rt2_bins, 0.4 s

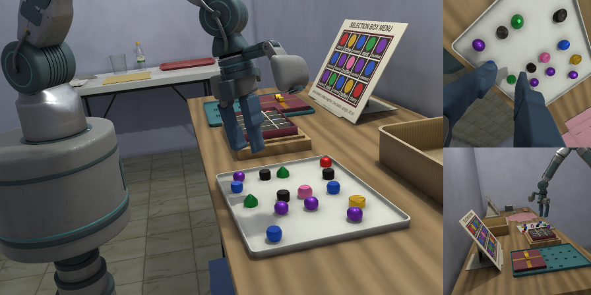R 359 -433 108, 6 -18 -98, 33 -93 19, 33. Base. Camera -7 -1086 376, 39 86 -33, 89 -44 -11

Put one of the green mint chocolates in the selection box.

0 103 98 90 123 125 103 162 128 128 128
